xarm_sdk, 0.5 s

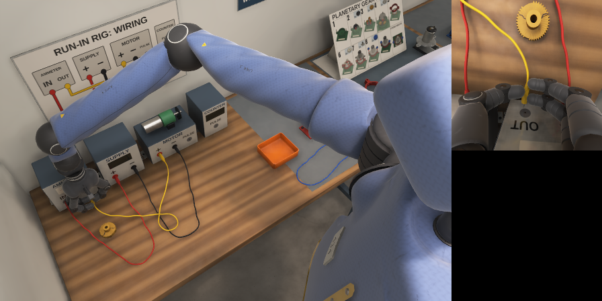R 901 -221 33, 4 -3 -100, 60 80 0, 3, tips 0 -15 159, 15 11 161, -15 11 161. Base. Camera 241 258 1142, 21 -58 -79, -95 -30 -3
arm.set_servo_cartesian([901.1, -221.5, 32.6, -179.9, 3.1, 143.5])
arm.set_gripper_position(19)
arm.move_thumb(0.0, -14.8, 158.9)
arm.move_index(15.2, 10.8, 160.7)
arm.move_middle(-15.2, 11.3, 161.0)
base.move(0.0, 0.0, 0.0)

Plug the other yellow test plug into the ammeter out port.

arm.set_servo_cartesian([905.1, -221.3, 37.9, -180.2, 4.7, 145.4])
arm.set_gripper_position(0)
arm.move_thumb(0.0, -11.4, 156.5)
arm.move_index(15.2, 7.7, 159.2)
arm.move_middle(-15.2, 7.4, 158.7)
base.move(-0.1, 0.0, 0.0)
